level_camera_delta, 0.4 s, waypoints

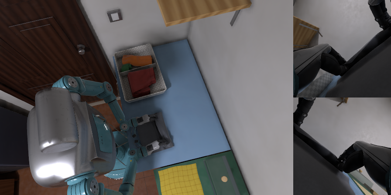R 34 1210 157, 77 59 25, 56 -81 19, 2, tips 15 34 124, 21 52 126, 3 52 126. L -26 1209 324, 76 59 26, -56 81 -19, 5, tips 16 -33 125, 21 -53 126, 4 -53 127. Base. Camera 2044, -7 93 37, 100 7 0

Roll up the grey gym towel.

R499495499500500500525t500492500i500517499m502516499 L499496500500500500523t499507500i500483498m500485498 B500500500
